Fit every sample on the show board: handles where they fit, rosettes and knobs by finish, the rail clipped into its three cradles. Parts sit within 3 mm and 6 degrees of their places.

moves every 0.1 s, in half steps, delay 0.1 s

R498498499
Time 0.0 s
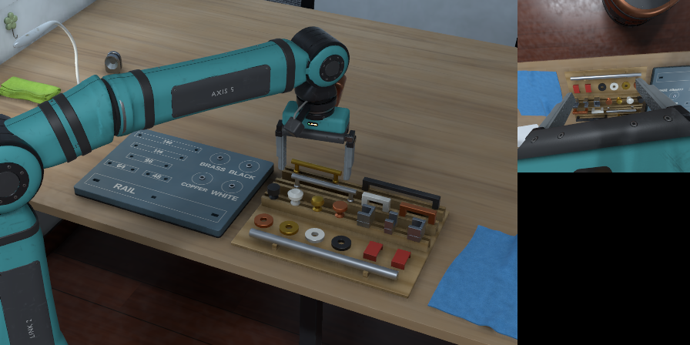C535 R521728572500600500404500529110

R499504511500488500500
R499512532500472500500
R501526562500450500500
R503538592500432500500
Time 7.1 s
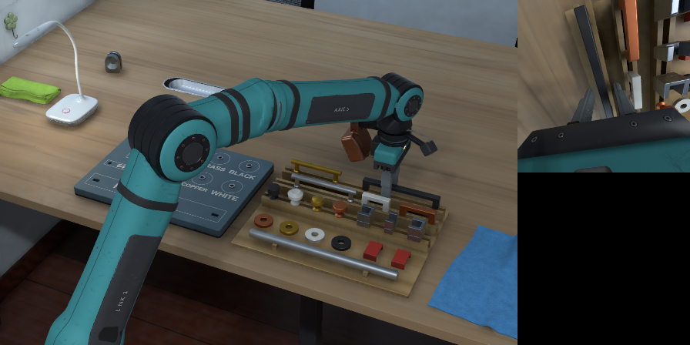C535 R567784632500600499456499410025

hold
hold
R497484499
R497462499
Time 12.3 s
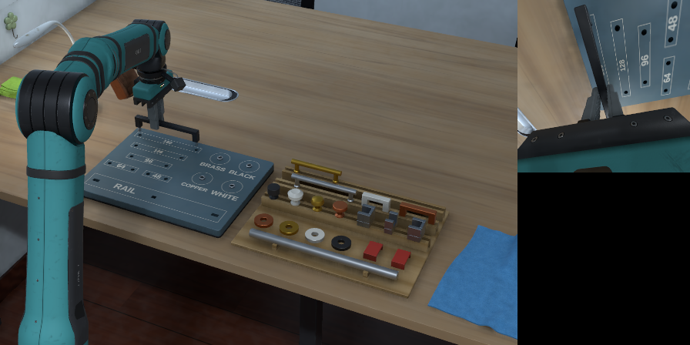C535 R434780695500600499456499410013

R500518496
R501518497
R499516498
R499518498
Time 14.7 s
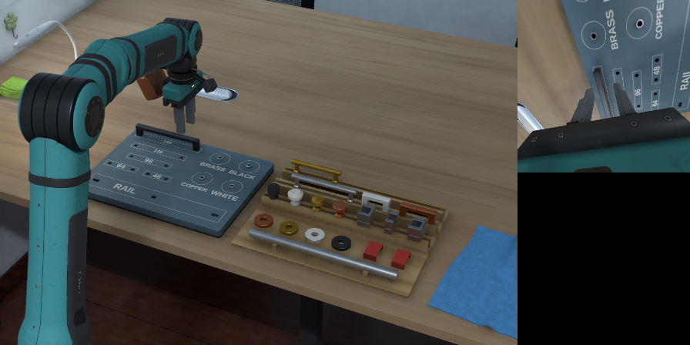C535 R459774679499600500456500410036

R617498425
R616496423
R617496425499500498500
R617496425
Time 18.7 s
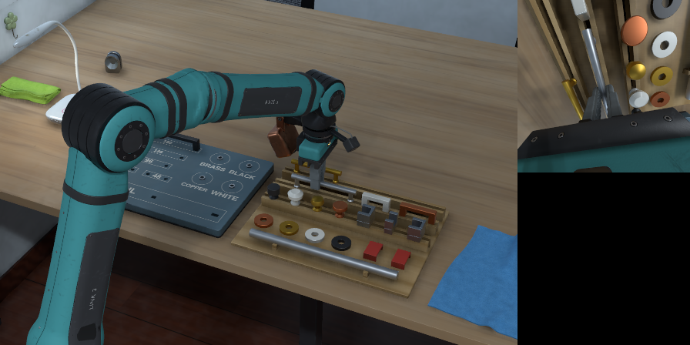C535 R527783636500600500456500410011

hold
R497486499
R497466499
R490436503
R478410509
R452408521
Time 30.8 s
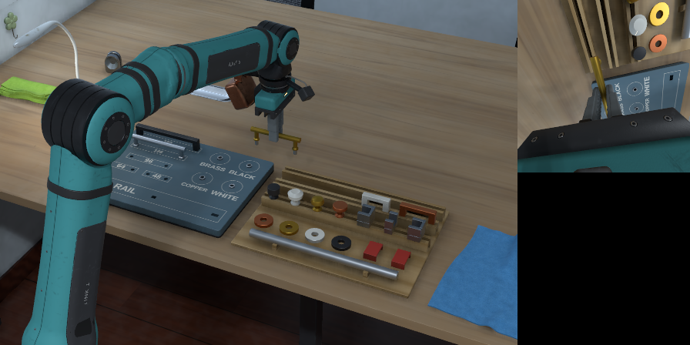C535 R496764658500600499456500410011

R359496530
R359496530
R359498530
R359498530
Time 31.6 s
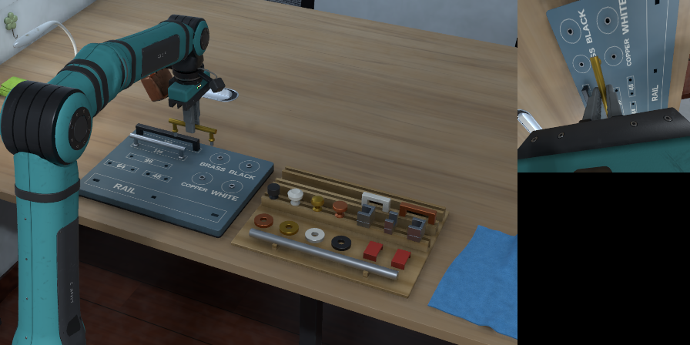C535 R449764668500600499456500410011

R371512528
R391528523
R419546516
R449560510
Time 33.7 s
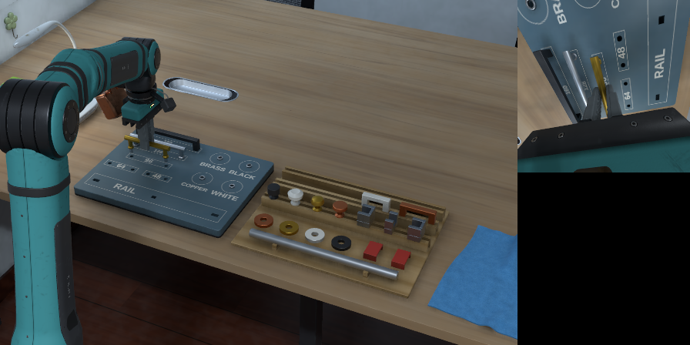C535 R430780673500600500456500410011

R499516498
R501518497
R501518497
R501520497
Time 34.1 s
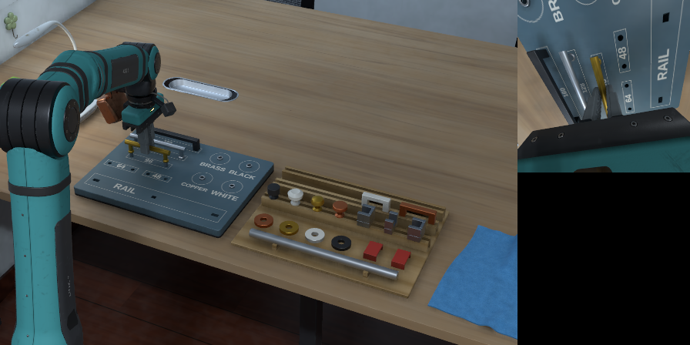C535 R430783673500600500456500410011

R499520498
hold
hold
hold
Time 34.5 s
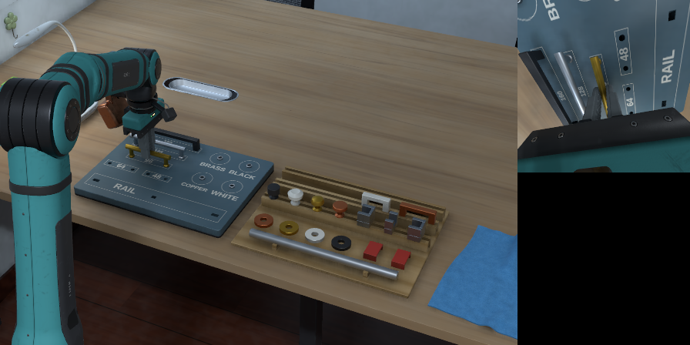C535 R430786673500600500456500410011

R499506498500500500515
hold
hold
hold
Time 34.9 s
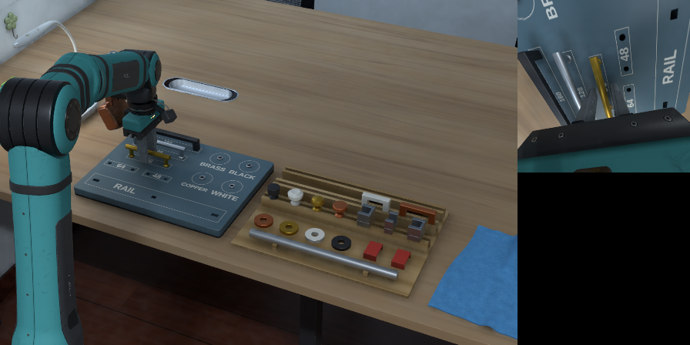C535 R430787673500600500456500410026

R501484497
R501464497
R516442492500500500510
R546428480
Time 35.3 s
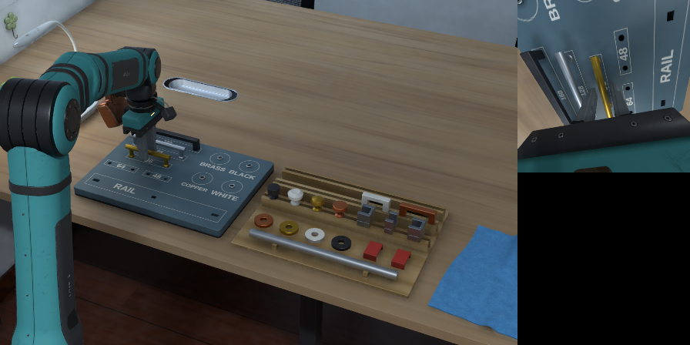C535 R430783672500600500456500410034

R581436465
R609456453
R622480449
R627492446
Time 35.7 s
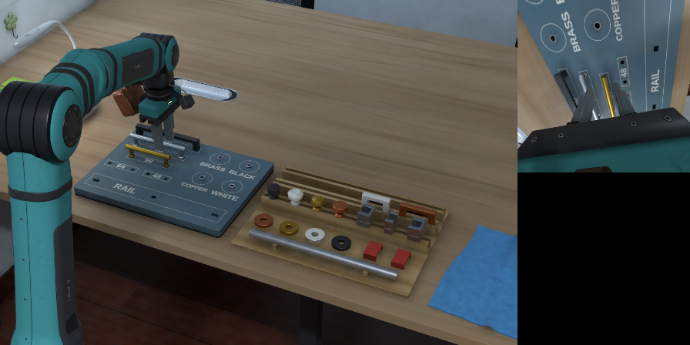C535 R446775666499600500456500410036

R629496445
R630496443
R630498443
R630498443
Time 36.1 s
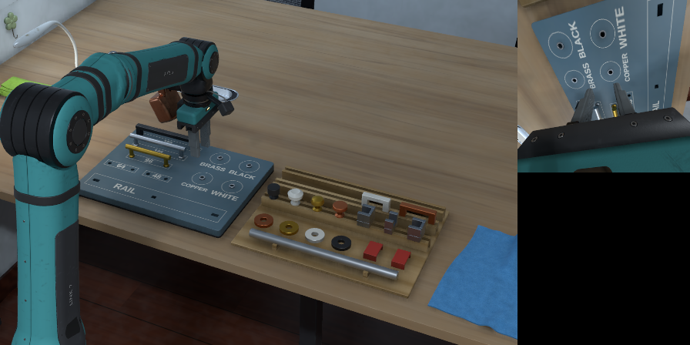C535 R467774657499600500456500410036

R631498445
R631498445
R631498445
R630498443
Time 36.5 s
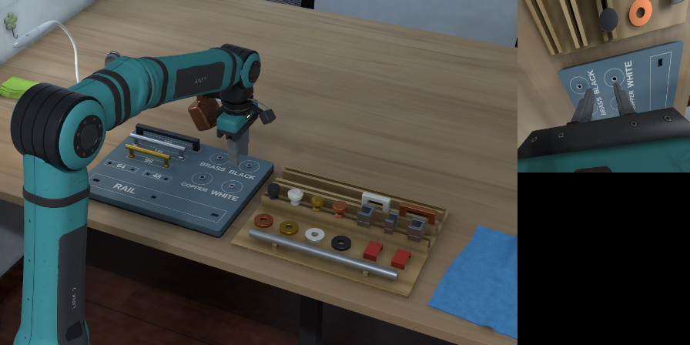C535 R489774648499600500456500410036

R630498443
R629498445
R629498445
R629498445
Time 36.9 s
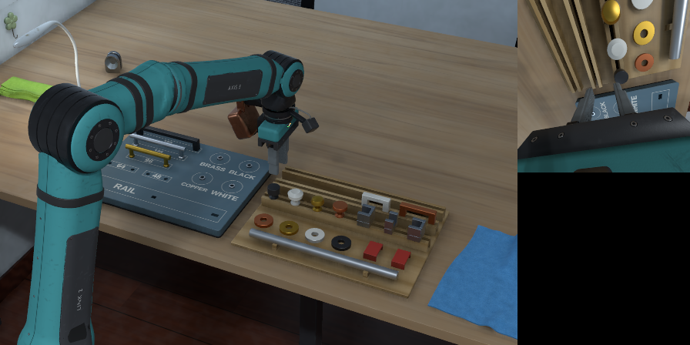C535 R511774639499600500456500410036

R631498445
R631498445
R629498445
R628498444
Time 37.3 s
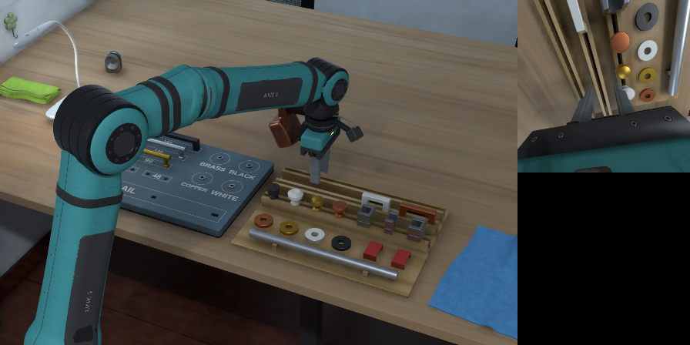C535 R533774630499600500456500410036

R628498444
R628498444
R625498445501500497500
R619498448
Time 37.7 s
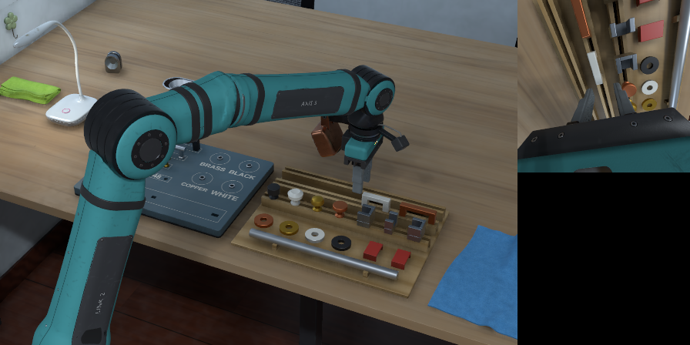C535 R555774621499600500456500410036

R609496453
R596498460
R581498465
R566500470
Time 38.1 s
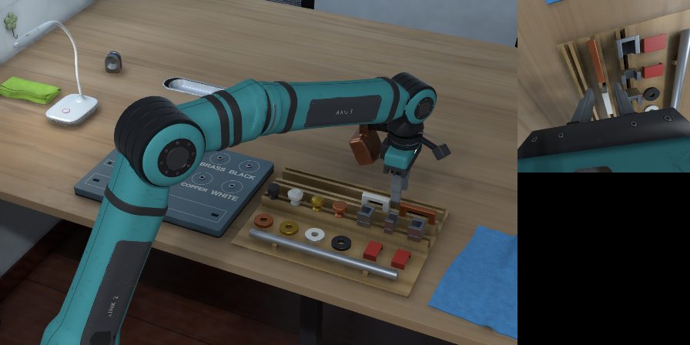C535 R572774614500600501456500410036

R547504477
R529508486
R514508493
hold
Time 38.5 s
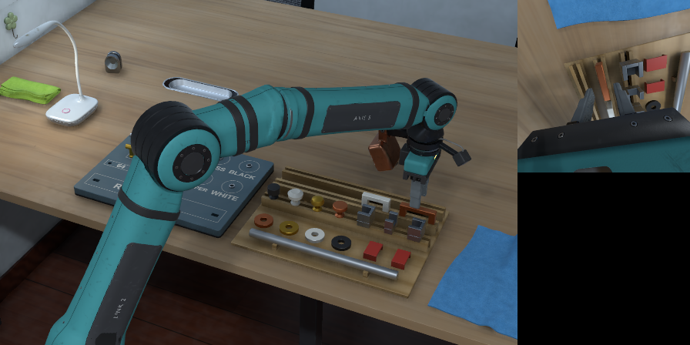C535 R579776611500600500456500410036

hold
R497498499
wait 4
R496496500
hold
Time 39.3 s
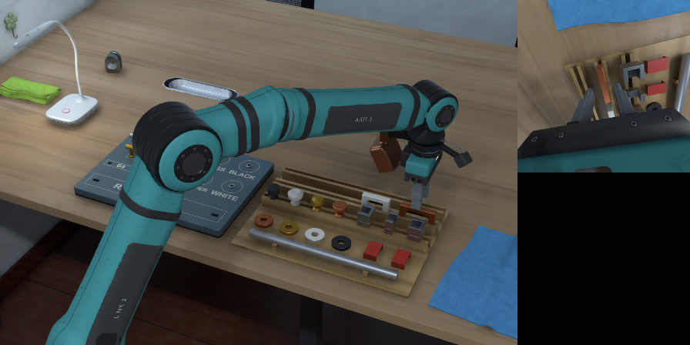C535 R579776611500600500456500410036

hold
hold
hold
R499516498
R499534498
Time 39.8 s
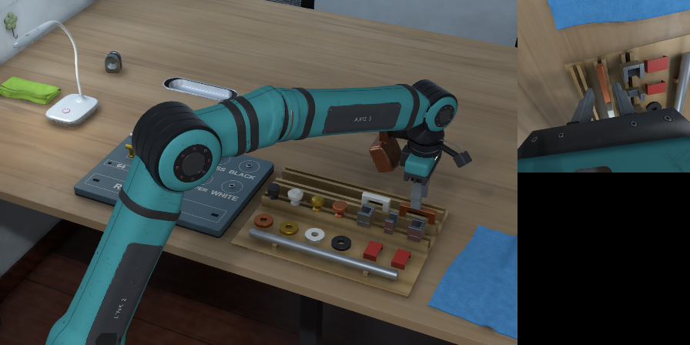C535 R579777611500600500456500410036

R499542498
R499534498
R499520498
hold
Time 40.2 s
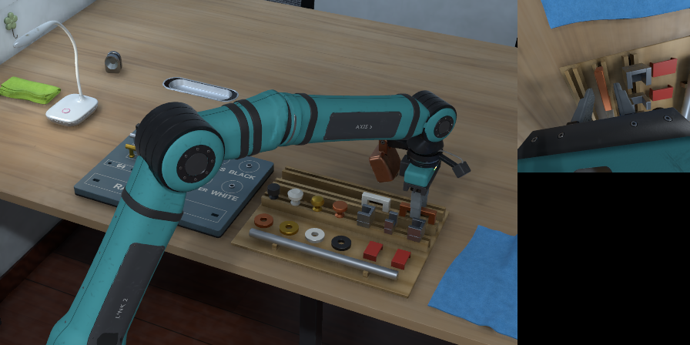C535 R579783611500600500456500410036

R497502499
hold
R497498499500500500464
hold
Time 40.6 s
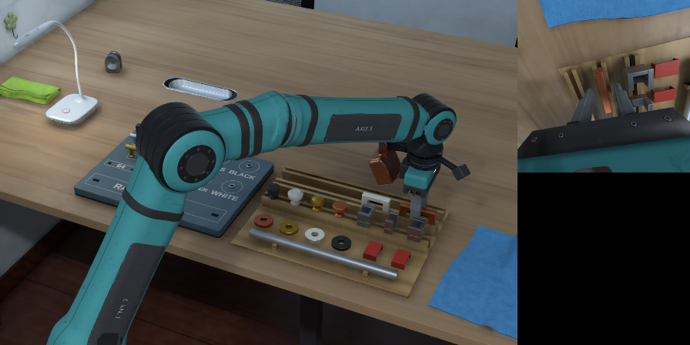C535 R579784611500600500456500410035

hold
hold
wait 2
R497484499
R497462499
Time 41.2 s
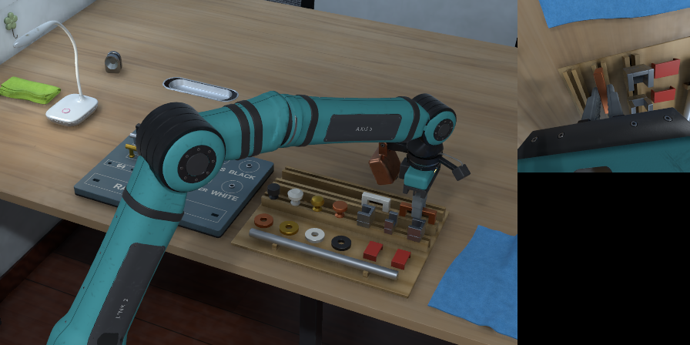C535 R579784611500600500456500410013

R492430502
R480400505
R452396515
R415418526
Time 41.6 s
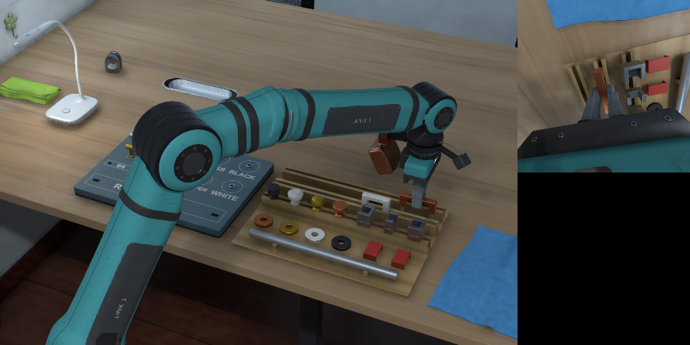C535 R578773612500600500456500410013

R385450539
R370476544
R364490545
R364496545
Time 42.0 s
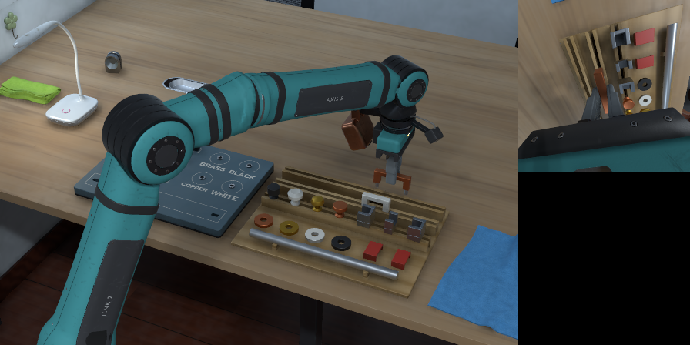C535 R559765618501600500456500410013

R362496546
R362496546
R359496545
R361496544
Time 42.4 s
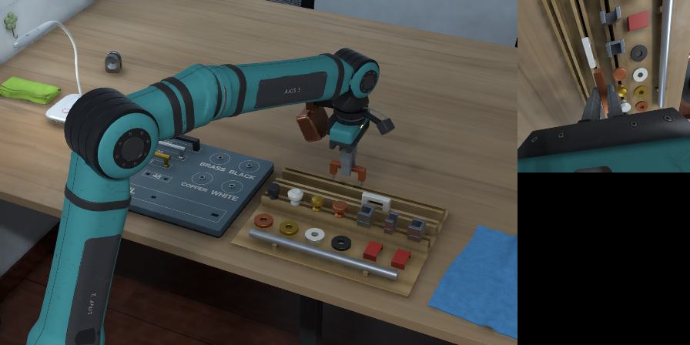C535 R537765626501600500456500410013

R362498546
R362498546
R362498546
R362498546
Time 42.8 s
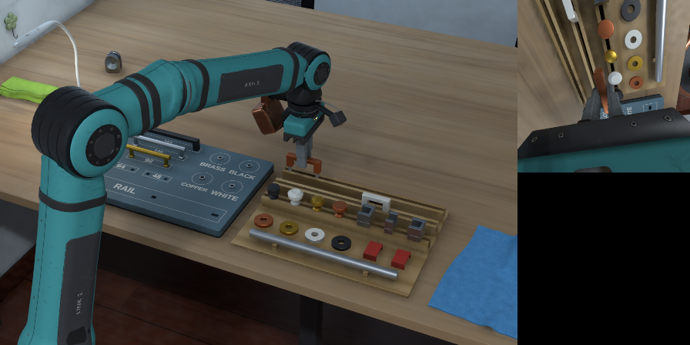C535 R514765633501600500456500410013

R362496546
R362496546
R362496546
R362496546
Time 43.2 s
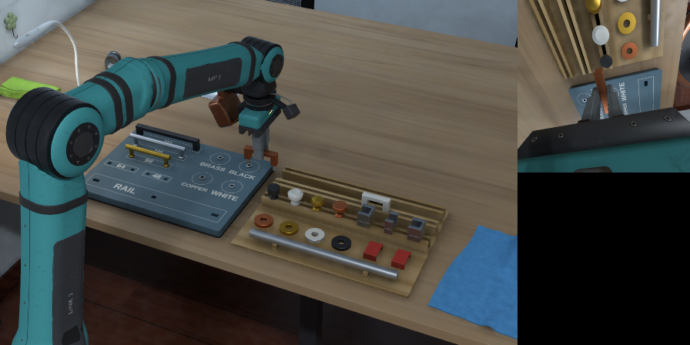C535 R488765642501600500456500410013

R360498546
R360498546
R362498546
R363498547
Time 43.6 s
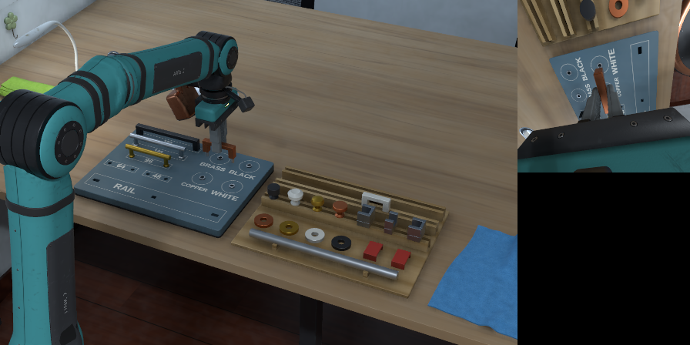C535 R465765650501600500456500410013

R363498547
R363498547
R362498546
R362498546
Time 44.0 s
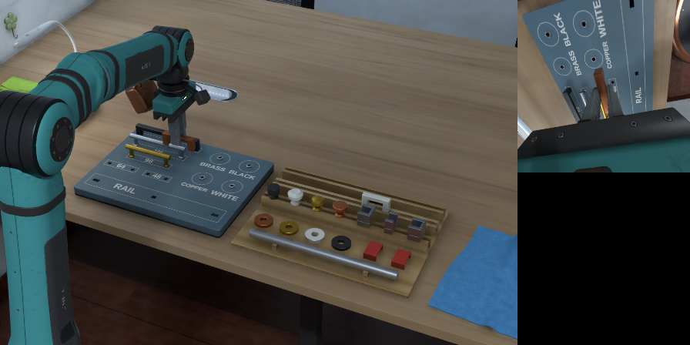C535 R445765657501600500456500410013

R366502546
R373510545
R392526538
R416544528
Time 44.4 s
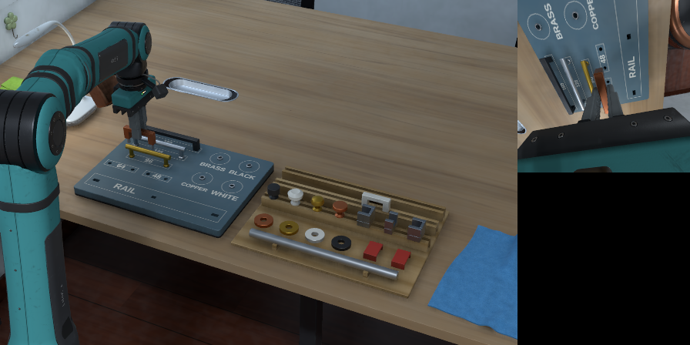C535 R423766664501600500456500410013

R446558517
R473560509
R492552502
R500538500
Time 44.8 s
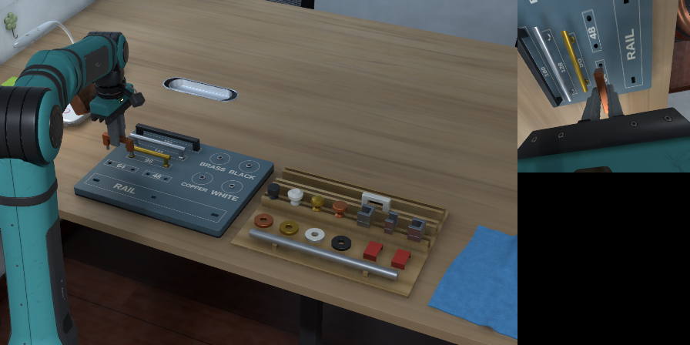C535 R414776668500600500456500410013

R501524497
hold
R499502498
hold
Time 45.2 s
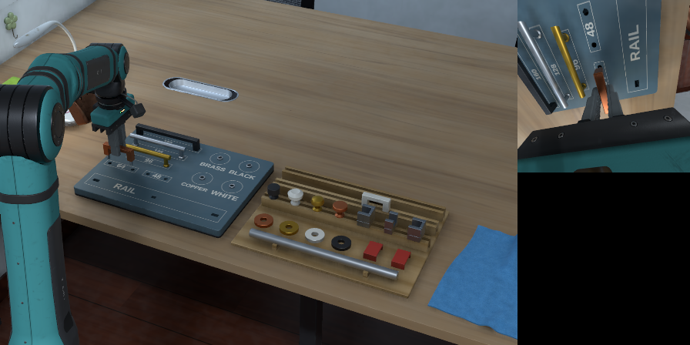C535 R414780668500600500456500410013

hold
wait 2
R504498498
hold
hold
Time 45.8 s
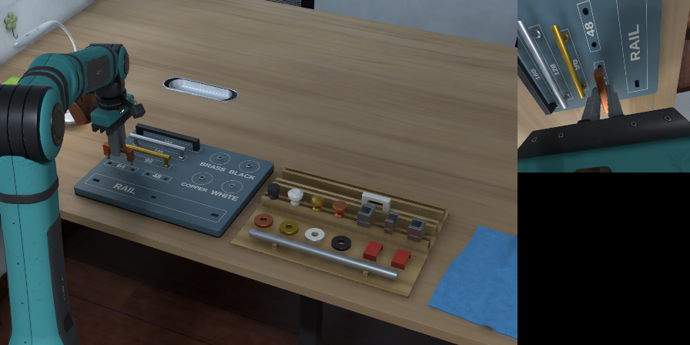C535 R414780668500600500456500410013

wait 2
R501504497
R501512497
R501516497
R502518499
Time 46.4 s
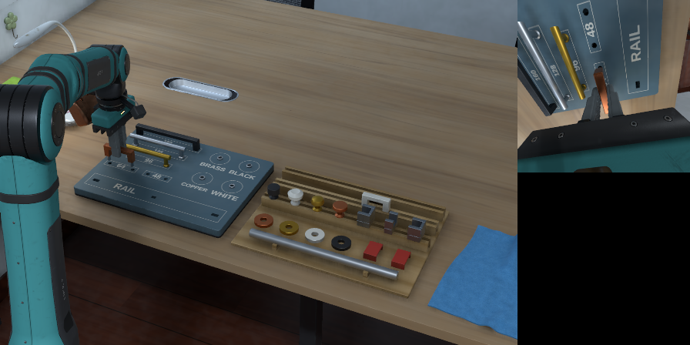C535 R414782668500600500456500410013

R502518499
R501520497
R499520498
R499518498
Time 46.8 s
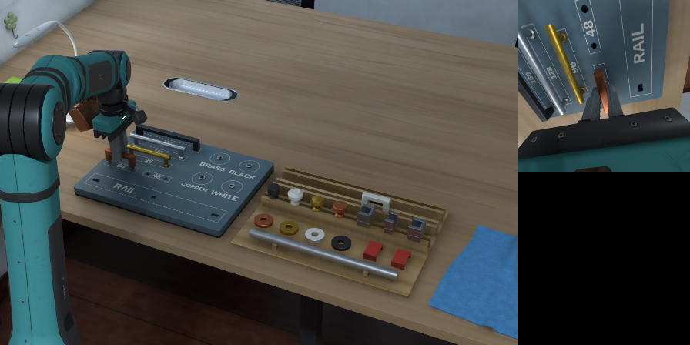C535 R414785668500600500456500410013

R499512498
hold
hold
R501506497500500500513
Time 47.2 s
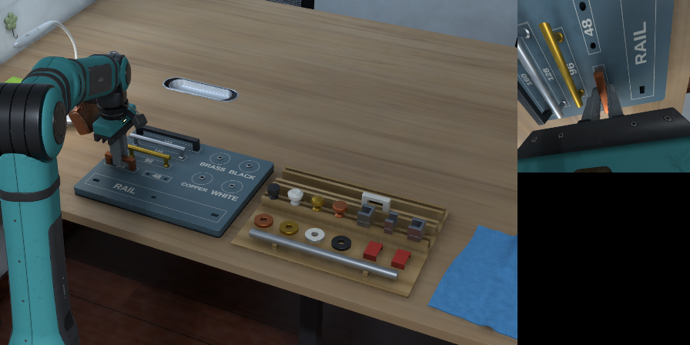C535 R414786668500600500456500410013

hold
hold
R499496498500500500500
R499492498
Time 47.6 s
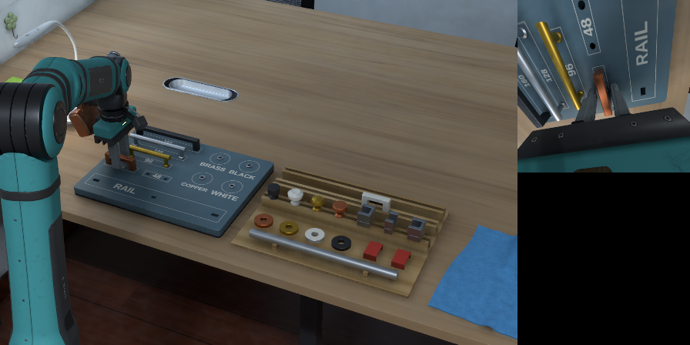C535 R414788667500600500456500410026

R500474500
R505452497500500500510
R532432489
R565426477
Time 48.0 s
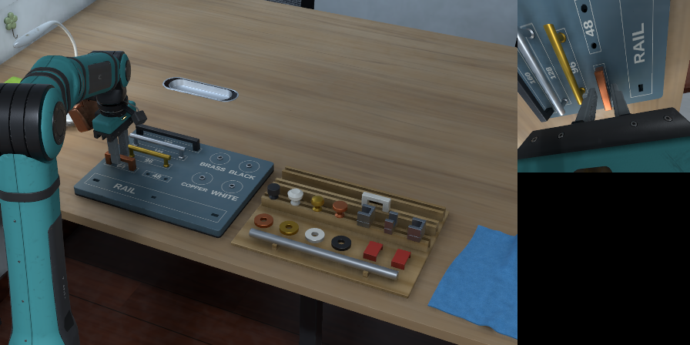C535 R415782667500600500456500410036

R600444467
R620466459
R632486455
R635494454
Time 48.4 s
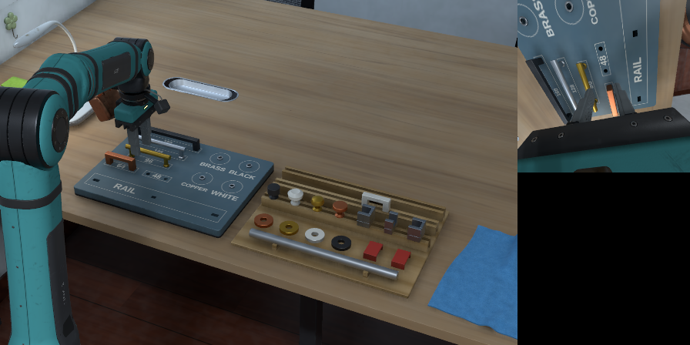C535 R433775661500600500456500410036

R635498454
R635498454
R635498454
R638498455
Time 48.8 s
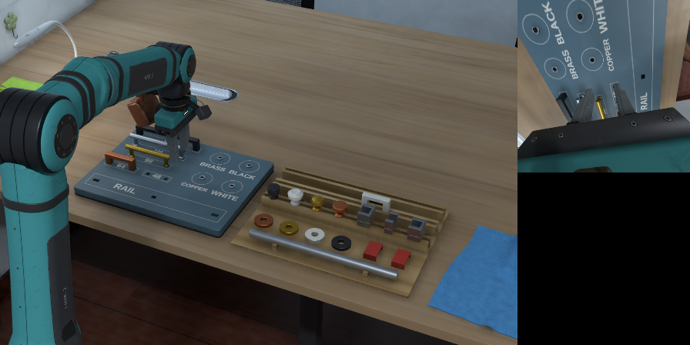C535 R456774654500600500456500410036

R638498455
R636498455
R635498454
R635500454
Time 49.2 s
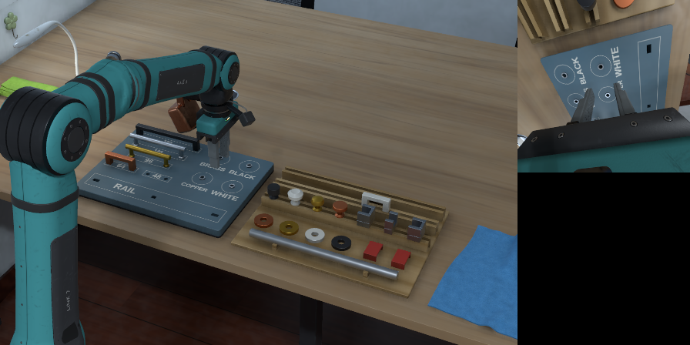C535 R479774647500600500456500410036

R635500454
R636498455
R636498455
R636498455
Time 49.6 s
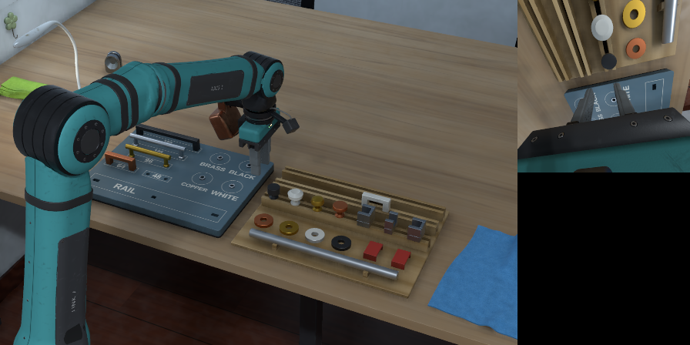C535 R502774639500600500456500410036

R635498454
R635498454
R634500454
R634498456
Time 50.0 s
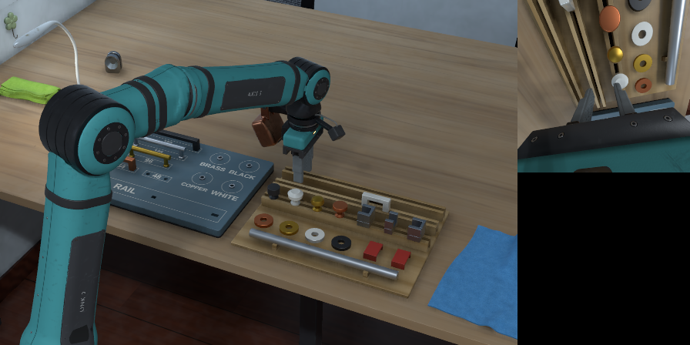C535 R525774632500600500456500410036

R629498459
R623498460
R607498463
R593500468
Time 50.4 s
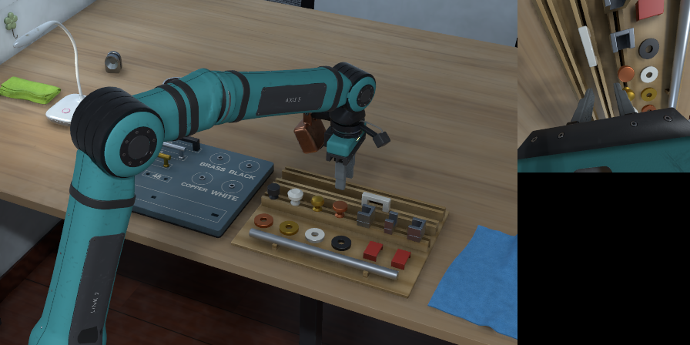C535 R546774625500600500456500410036

R576500474
R561504479
R541506484
R522508491
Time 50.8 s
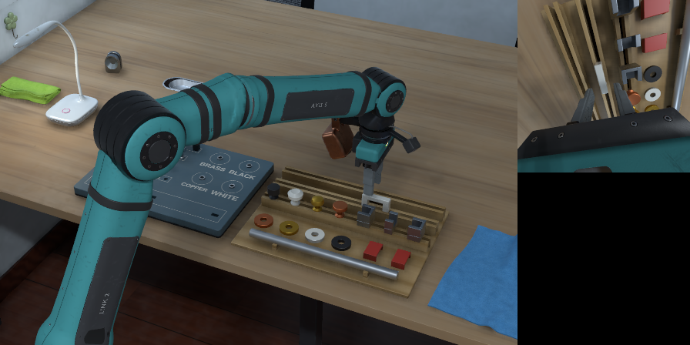C535 R557775621500600500456500410036

R509506496
hold
hold
hold
